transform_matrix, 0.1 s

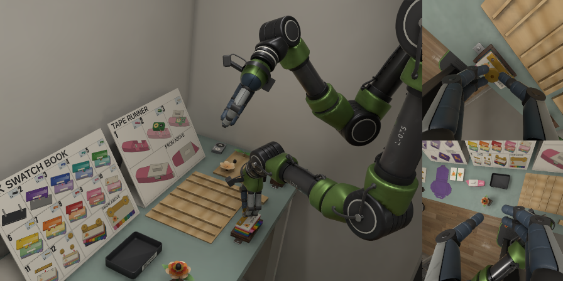R 460 160 1270, 31 31 -90, 29 -93 -22, 31, tips 0 -24 145, 12 24 147, -12 23 147. L 434 -14 910, 1 -1 -100, 69 -73 1, 15, tips 0 18 145, 12 -14 146, -12 -14 146. Base. Camera 117 996 1675, 37 -81 -46, -89 -46 9
right matrix: 0.905 0.294 0.308 0.460 0.197 -0.930 0.310 0.160 0.378 -0.220 -0.899 1.270; gripper: 0.031; thumb: 0.000 -0.024 0.145; index: 0.012 0.024 0.147; middle: -0.012 0.023 0.147
left matrix: 0.727 0.687 0.008 0.434 0.687 -0.727 -0.006 -0.014 0.002 0.010 -1.000 0.910; gripper: 0.015; thumb: 0.000 0.018 0.145; index: 0.012 -0.014 0.146; middle: -0.012 -0.014 0.146
base: 0.000 0.000 0.000

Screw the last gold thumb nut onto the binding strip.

right matrix: 0.905 0.294 0.308 0.459 0.197 -0.930 0.309 0.160 0.377 -0.219 -0.900 1.270; thumb: 0.000 -0.024 0.146
left matrix: 0.726 0.687 0.008 0.434 0.687 -0.726 -0.007 -0.013 0.001 0.010 -1.000 0.903; gripper: 0.000; thumb: 0.000 0.009 0.142; index: 0.012 -0.006 0.143; middle: -0.012 -0.007 0.143
